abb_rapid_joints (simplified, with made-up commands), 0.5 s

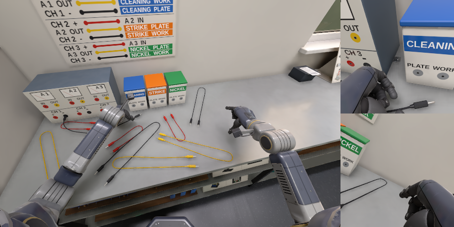R joints 85 36 -79 112 35 -48 12, 535 -276 108, 47 15 -87, 88 0 48, 72, tips 15 -12 123, 16 105 124, 6 44 74, -10 40 66, -21 39 60. L joints 43 42 -64 90 10 -71 84, 620 219 41, 35 -34 -87, -70 -72 0, 11, tips 18 -29 106, 18 -65 108, 7 -44 74, -10 -40 66, -21 -39 59. Torso joints 501. Base. Head 0 46. Camera 114 0 584, 70 0 -72, 0 -100 0
T_ROB_R: MoveAbsJ [84.8,35.6,-79.5,112.5,35.0,-48.0,12.2], v10, fine, tool0;
T_ROB_R: g_MoveTo 71.8;
T_ROB_R: Set_thumb [15.1,-12.3,123.0];
T_ROB_R: Set_index [15.6,105.5,123.8];
T_ROB_R: Set_middle [6.1,43.6,74.2];
T_ROB_R: Set_ring [-9.9,40.5,66.1];
T_ROB_R: Set_little [-21.1,38.9,60.1];
T_ROB_L: MoveAbsJ [43.2,42.4,-64.3,89.7,10.1,-70.9,83.7], v10, fine, tool0;
T_ROB_L: g_MoveTo 10.6;
T_ROB_L: Set_thumb [18.1,-28.8,106.5];
T_ROB_L: Set_index [17.7,-65.1,108.0];
T_ROB_L: Set_middle [6.6,-43.8,73.8];
T_ROB_L: Set_ring [-10.1,-39.9,66.0];
T_ROB_L: Set_little [-21.2,-39.2,59.3];
Set_torso [501.1];
Set_base [0.0,0.0,0.0];
Set_head [-0.1,45.8];

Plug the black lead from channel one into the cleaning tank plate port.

T_ROB_R: g_MoveTo 71.3;
T_ROB_R: Set_thumb [14.9,-12.0,123.1];
T_ROB_R: Set_index [15.8,105.6,124.2];
T_ROB_R: Set_middle [6.2,43.5,74.7];
T_ROB_R: Set_ring [-9.5,40.5,66.7];
T_ROB_R: Set_little [-20.8,38.9,60.0];
T_ROB_L: MoveAbsJ [42.0,42.5,-64.2,88.4,9.7,-69.9,84.0], v20, fine, tool0;
T_ROB_L: g_MoveTo 10.8;
T_ROB_L: Set_thumb [18.0,-28.6,106.5];
T_ROB_L: Set_index [17.7,-65.2,107.9];
T_ROB_L: Set_middle [6.6,-43.8,73.9];
T_ROB_L: Set_ring [-10.4,-40.4,65.9];
T_ROB_L: Set_little [-20.9,-39.1,59.4];
Set_head [-0.1,45.9];
